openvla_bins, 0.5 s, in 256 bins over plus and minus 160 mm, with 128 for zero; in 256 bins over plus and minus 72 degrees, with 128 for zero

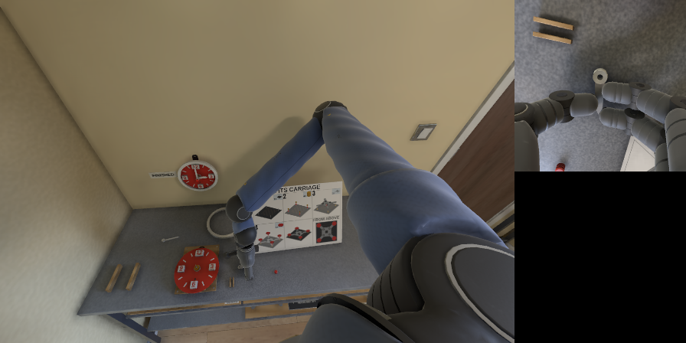R -47 404 807, -3 74 67, -23 -65 72, 2, tips 0 -14 159, 15 11 160, -15 11 160. Base. Camera 837, 0 -77 -64

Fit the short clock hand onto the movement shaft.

73 102 95 143 122 146 1 128 128 128 128 128 128 128 128 128 128 128 128
